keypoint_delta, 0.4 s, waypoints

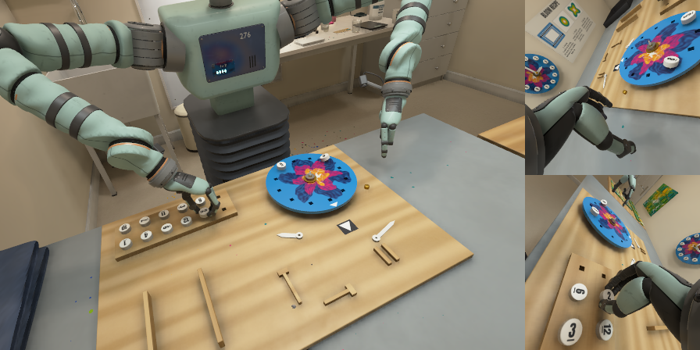R -180 437 442, 0 100 0, 99 0 -12, 17, tips 13 24 104, 18 53 105, 4 54 105. L 261 401 588, 0 100 0, 28 0 96, 48, tips 13 2 103, 12 -80 105, 5 -37 62. Base. Camera 480, -7 62 78, 99 10 0

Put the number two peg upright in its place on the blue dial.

R533454503516500504483500497t501512497i499493498m500496499 L500500500498499496500499505t500500500i500500500m500500500 B500500500
